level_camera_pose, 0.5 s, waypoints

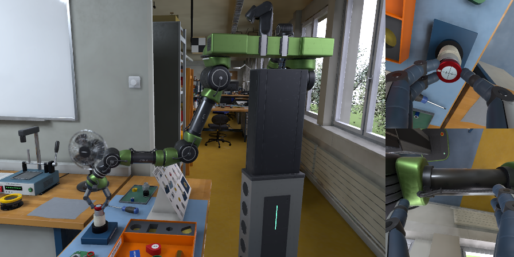R 537 -68 1495, 0 100 0, -18 0 98, 126, tips 0 -75 146, 12 74 147, -12 74 147. L -427 564 1098, 0 100 0, -99 0 -15, 30, tips 0 24 145, 12 -23 146, -12 -23 146. Base. Camera 1558, 0 18 98, 100 -1 0
R634483624500600500482500598126t500500500i500500500m500500500 L393641525500600500401500485030t500500500i500500500m500500500 B500500500

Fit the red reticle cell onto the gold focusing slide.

L394643525500600500401500485015t500486496i500512497m500512497
